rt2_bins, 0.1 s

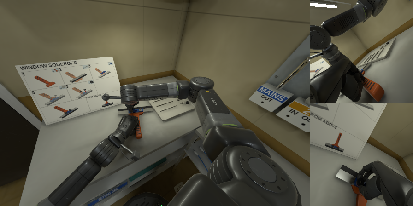R 541 -241 834, 0 0 -100, 86 -52 0, 13, tips 6 34 122, 25 60 124, 2 64 124, -10 42 56, -22 42 51. L 421 -219 832, 32 -53 -79, -40 67 -62, 0, tips 21 -44 80, 17 -48 125, 6 -44 74, -10 -40 66, -22 -39 60. Base. Head -39 36. Camera 124 -56 1299, 55 -50 -67, -62 -78 8

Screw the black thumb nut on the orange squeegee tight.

0 128 128 128 128 128 128 254 127 124 131 128 130 129 128 130 129 128 128 128 128 128 128 128 128 128 128 128 128 255 128 128 128 128 128 128 128 128 128 128 128 128 128 128 128 128 128 128 128 128
